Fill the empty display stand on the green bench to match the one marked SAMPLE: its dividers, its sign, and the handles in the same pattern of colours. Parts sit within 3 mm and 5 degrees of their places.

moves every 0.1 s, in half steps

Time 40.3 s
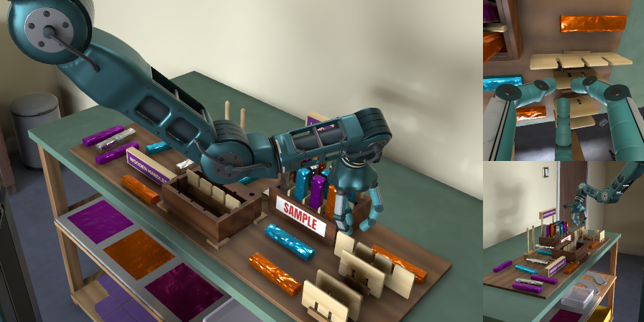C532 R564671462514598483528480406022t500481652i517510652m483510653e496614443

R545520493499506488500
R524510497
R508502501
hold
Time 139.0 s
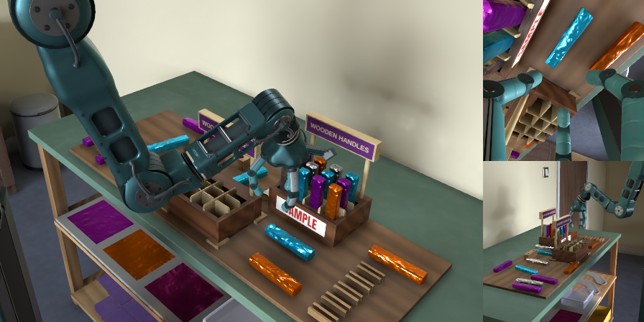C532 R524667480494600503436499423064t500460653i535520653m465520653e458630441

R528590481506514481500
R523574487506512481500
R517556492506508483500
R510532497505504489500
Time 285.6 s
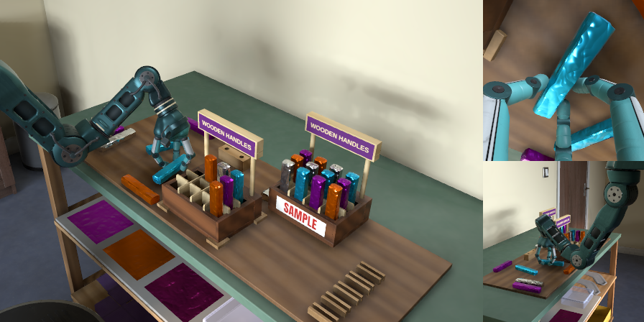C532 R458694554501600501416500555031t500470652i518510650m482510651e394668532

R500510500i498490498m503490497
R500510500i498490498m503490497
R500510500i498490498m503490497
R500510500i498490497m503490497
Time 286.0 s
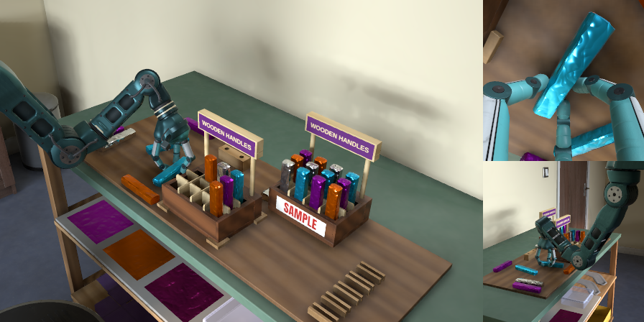C532 R458696554501600501416501555031t500470652i518510650m482510651e393669532

Ri498490497m503490497
Ri498490497m503490497
Ri498490498m503490497
Ri498490498m503490497
Rt500512496i498495499m503494498
Rt500503499i500498500m501498500
Rt500499500i501500500m499500500
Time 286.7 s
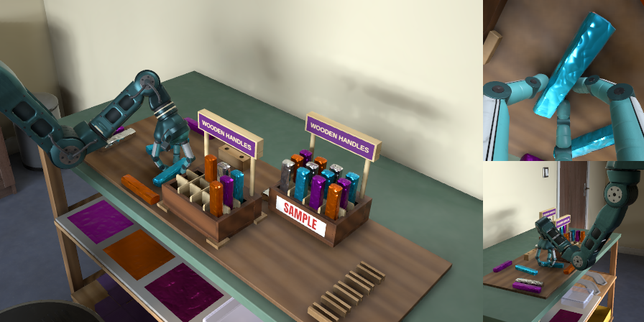C532 R458696554501600501416501555032t500469652i518510651m482511651e392669532

Rt500499500i501501500m499501500
Rt500499500i502501500m498501500
Rt500499500i503502500m497501500
Rt500495500i509505501m491505501
Rt500494500i511506502m489506501
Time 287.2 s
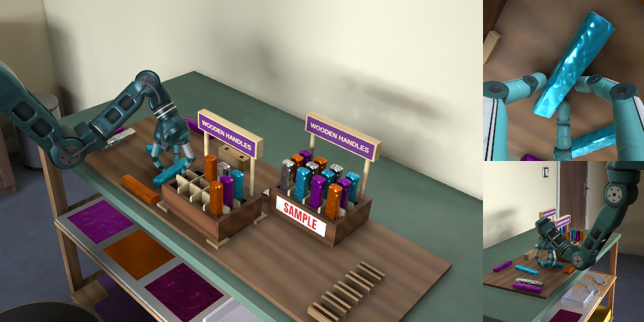C532 R458697554501600501416501555040t500466653i522513651m478513651e392669532

Rt500496500
Rt500501500
hold
Ri502501501
Ri503501501
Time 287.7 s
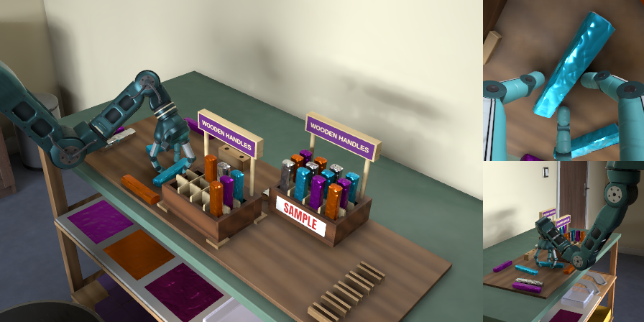C532 R458697554501600501416501555054t500464653i530517652m469518652e392669532

hold
hold
R500480500i503502501
R500458502498500500500
R505450508491494509500i501500500
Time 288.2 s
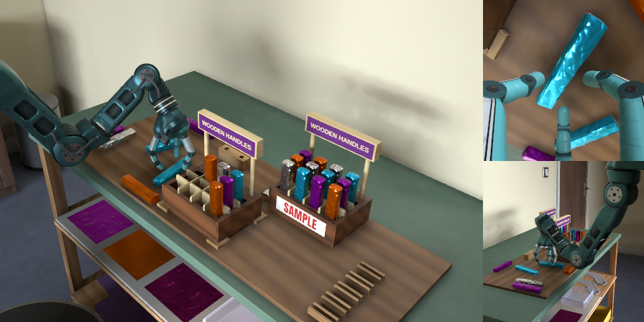C532 R458691554500600500416501555056t500464653i532519653m469518652e394668533

R510456513480486520500i499499499
R518470520467476532500
R525484527460470539500
R527494527460468541500
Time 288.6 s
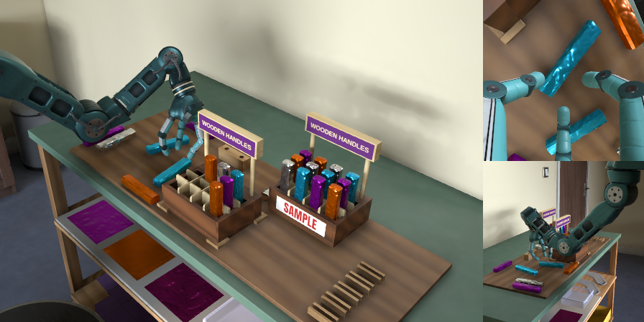C532 R461685558478594473409490539055t500464653i531518652m469518652e406656543

R525498525464466538500
R521498522470468536500
R516498518475472531500
R511498513483476526500
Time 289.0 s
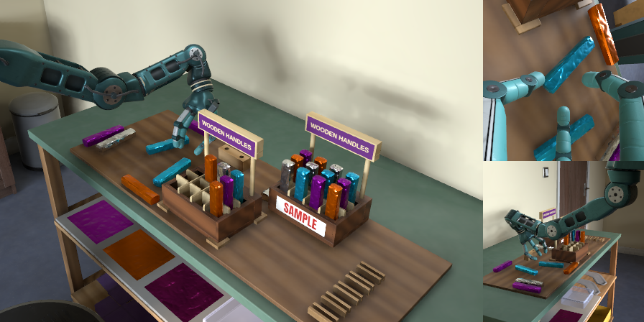C532 R465684562464577448407472522055t500464653i531518652m469518652e416639555

R507500507488480521500
R502500504493488511500
hold
hold
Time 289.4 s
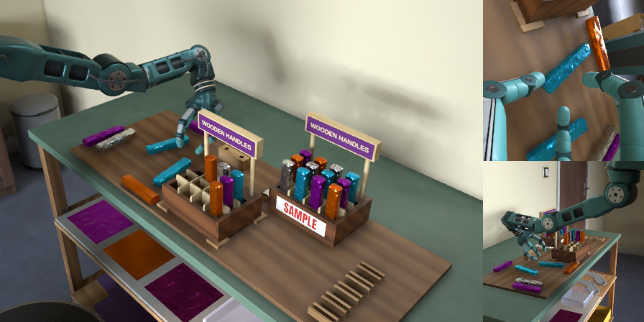C532 R466684562463572441407466517055t500464653i531518652m469518652e419631558

hold
hold
R497516494500502502500t500505499i496498500m504498500
R495532489t500505499
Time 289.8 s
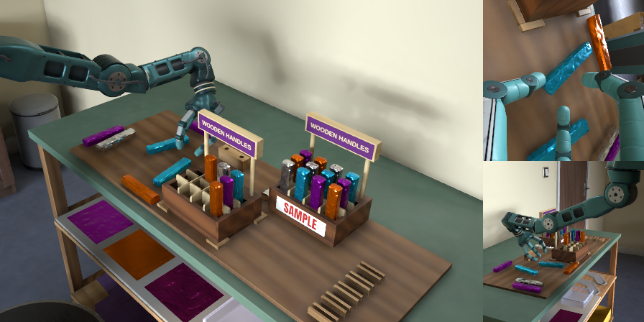C532 R465686561462572442408465517050t500467652i529517652m471517652e419631558

R494538487t500501500i499500500m501500500
R495536489t500504499i495497498m505497498
R495530491500502500500t500501500i499499500m501499500
R495524494t500503499i495497499m504497499
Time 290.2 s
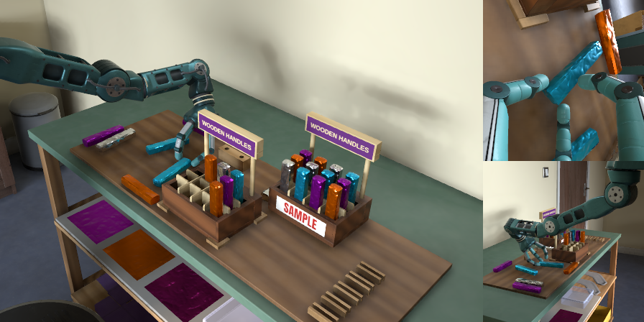C532 R464693559461572442408465518044t500470652i526515652m474515651e418634556

R498514498t500499501i501501501m499501501
Rt500503499i496498499m504498499
Rt500499501i502501501m498501501
Rt500498501
Rt500500501i500500501m500500501
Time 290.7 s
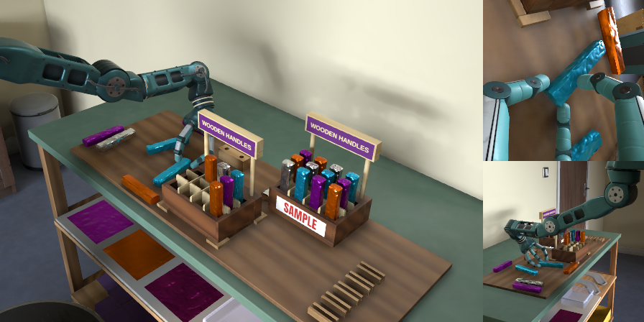C532 R464694559461572442408465518043t500471652i526515652m474515652e419634556

Rt500503501i496498501m503498501
R502502498t500504500i496498500
R500504498t500505500i495497500m504498500
R500504500t500505500i495497500m505497500
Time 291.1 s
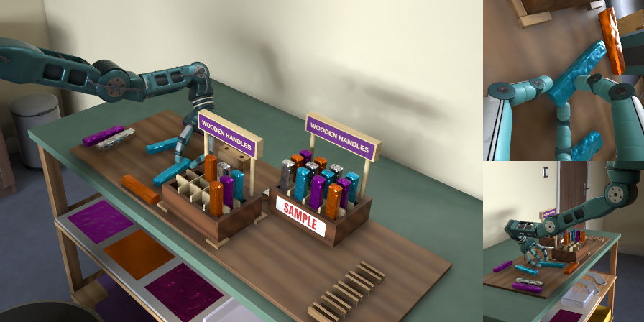C532 R464695559461572442408465518033t500475652i521512653m478513653e419634556

Rt500504500i495497500m505497500
Rt500499500i495497500m500500499
Ri495497500m500500499
Ri495497500
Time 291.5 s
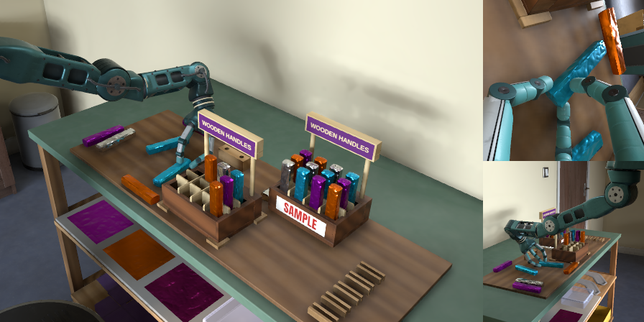C532 R464695559461572442408465518029t500475652i515509653m478513653e419634556

Ri495497500
Rt500503499i495497497m505497498
Rt500506498i492495495m508495497
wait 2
Rt500506498i492495496m508495497
Rt500507497i491495495m509495496
Rt500508497i490494495m510494495
Rt500509497i489494495m511493495
Rt500510496i488493494m512493494
Rm513492494
Rt500511495i487492493m514492493
Rt500512495i486492492m515491492
Rt500513495i485491492m516490492
Rt500514494i484491491m518490491
